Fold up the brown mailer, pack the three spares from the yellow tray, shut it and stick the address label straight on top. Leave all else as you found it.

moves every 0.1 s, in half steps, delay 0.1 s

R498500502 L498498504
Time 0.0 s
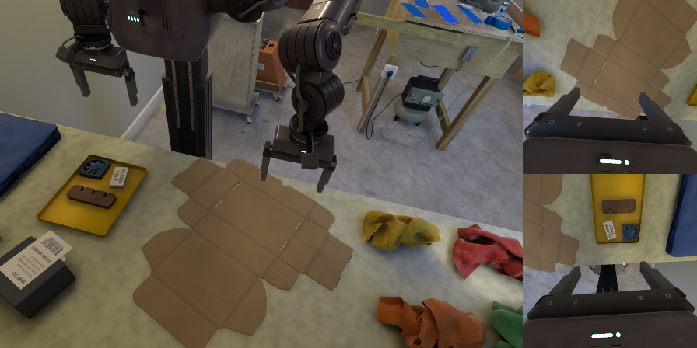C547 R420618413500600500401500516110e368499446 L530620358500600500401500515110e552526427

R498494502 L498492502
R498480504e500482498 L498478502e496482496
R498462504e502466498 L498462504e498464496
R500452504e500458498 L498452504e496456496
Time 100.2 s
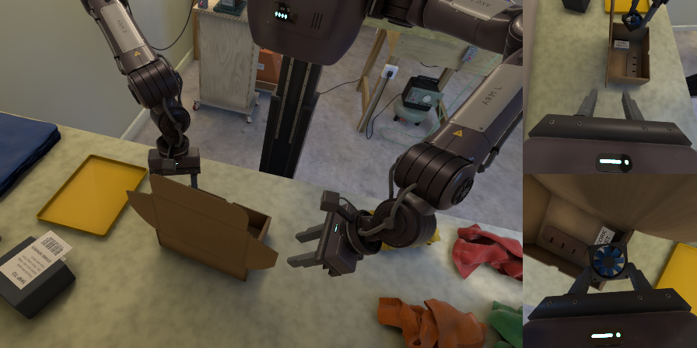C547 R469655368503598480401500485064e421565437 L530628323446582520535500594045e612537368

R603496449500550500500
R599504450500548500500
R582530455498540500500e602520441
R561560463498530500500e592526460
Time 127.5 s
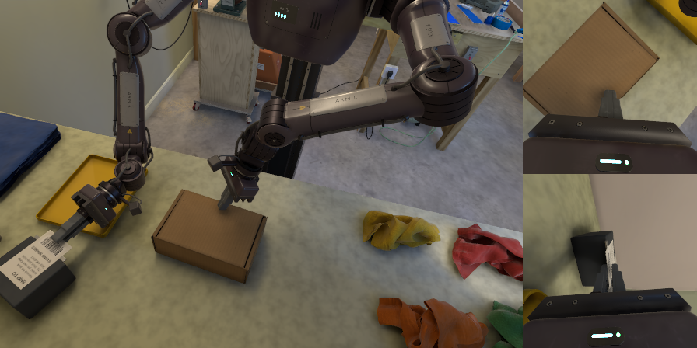C547 R404661337448514416493401488000e430588441 L493660368465593486462500592000e582560365

hold
L506520501
R504502502500500500500
hold
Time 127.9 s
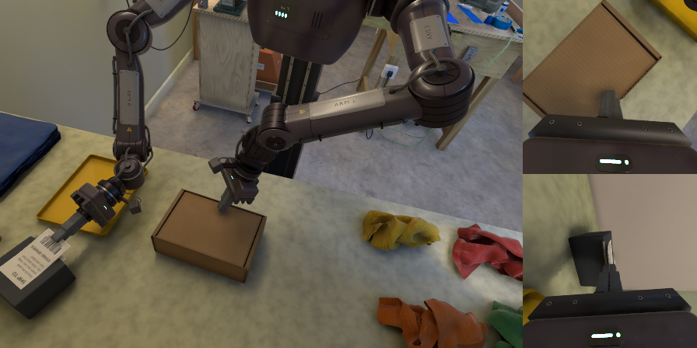C547 R404660337448514416493401488000e430588440 L492662368464592485462500592000e582561365

hold
L506522501
L506524501
hold
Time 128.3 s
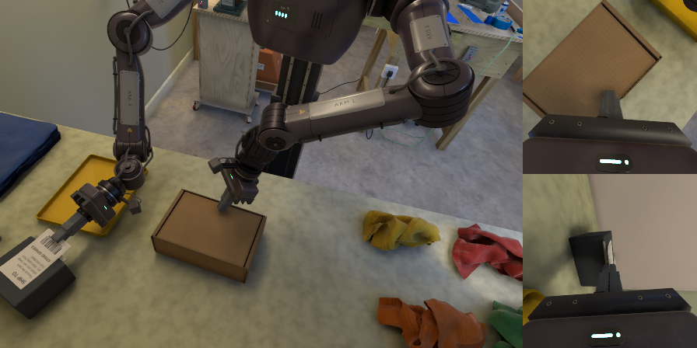C547 R404660337448514416493401489000e430588440 L492662368464592485462500592000e582561365

hold
hold
hold
R500498498
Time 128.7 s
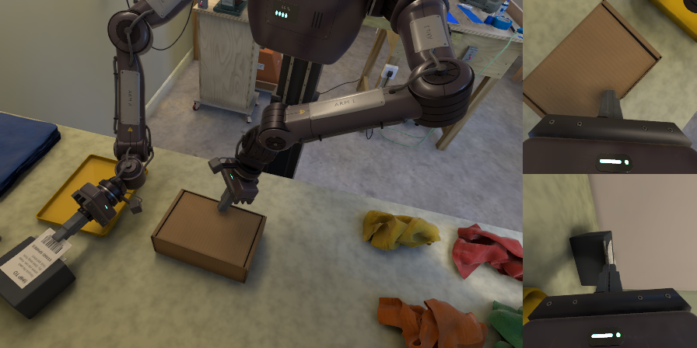C547 R405660338448514416493401488000e430588440 L492662368464592485462500592000e582561365

hold
hold
hold
hold
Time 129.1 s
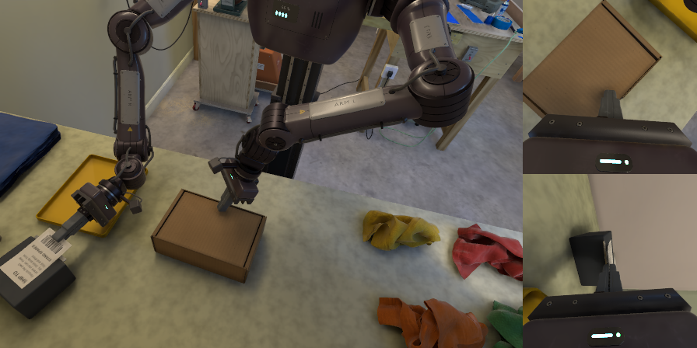C547 R405660337448514416493401488000e430588440 L492662368464592485462500592000e582561365

hold
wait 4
L506518503
L506512503e494496499
L506504503e494494499
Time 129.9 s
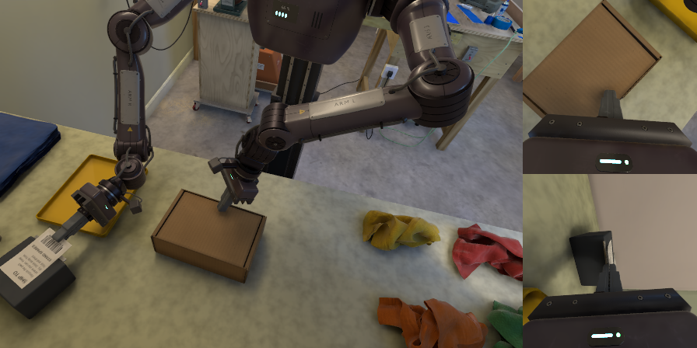C547 R405660337448514416493401488000e430588440 L492662368465592485462500592000e582561365

L506498503
L506490503
L506484503
L504476500
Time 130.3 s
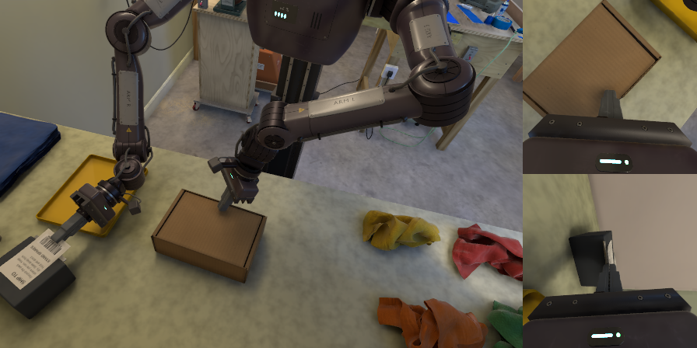C547 R404660337448514416493401488000e430588441 L493661368465593486462500593000e582560365

L502472500
L502472502
L502474502
L502484502
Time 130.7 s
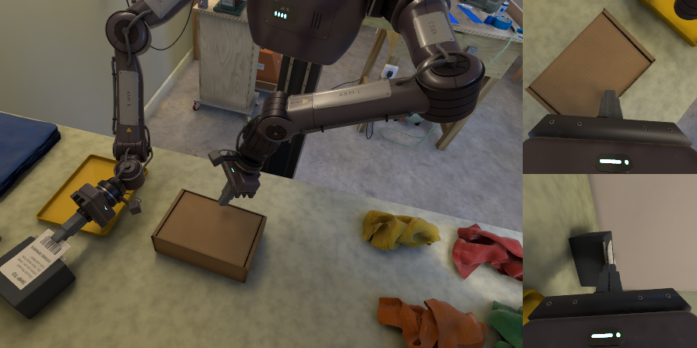C547 R404660337448514416493401488000e430588441 L493655368465593486462500592000e583557364

L502494502
hold
hold
R503482506 L517494491
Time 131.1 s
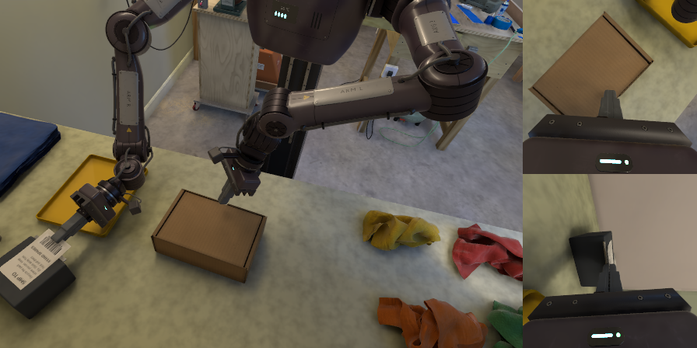C547 R404660337448514416493401488000e430588441 L493654368465593486462500592000e583556364

R507466511 L534490481
R513452517 L551486472e542480500
R520446528 L559484467
R532456547 L562482461
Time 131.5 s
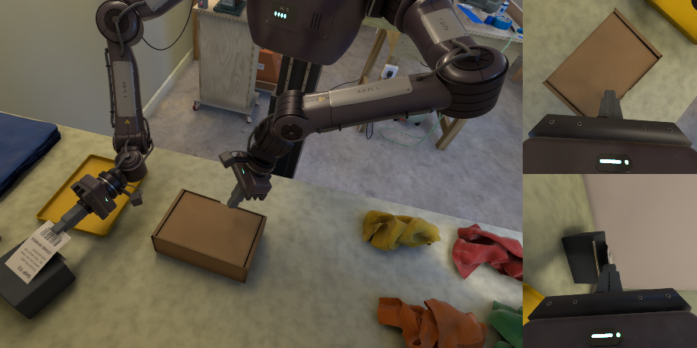C547 R406653340448514416493401488000e425583443 L500651363465593486462500593000e590554364

R547470564500498500500e477490534 L559484463
R566480570500494500500e485506539 L559484463
R582488569500492500500e497520530 L557482465500498500500
R592494568500492500500e506532529 L549484470
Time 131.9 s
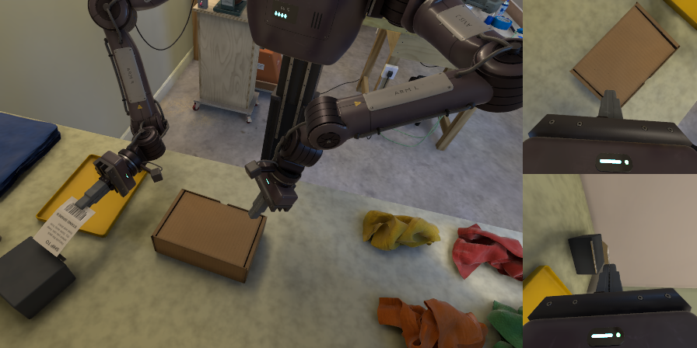C547 R418647353450515414492401487000e419580451 L513648354465593486462500592000e603550365

R597496563500492500500e513546533 L540490477
R599500559500490502500e519552538 L523496488
R600500555500490502500e527556538
R605500537500490500500e535560533
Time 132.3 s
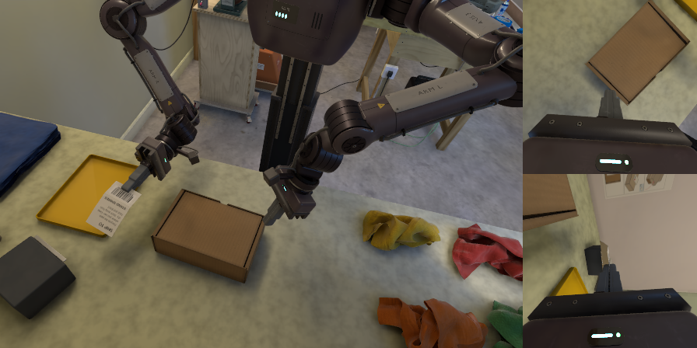C547 R439646366456516411493401486000e421588458 L520646350465593486461500592000e611548367

R611502516500490500500e546562524
R613504498498490500500e557564517
R612504486500490500500e565562514
R612504482500490500500e571560514
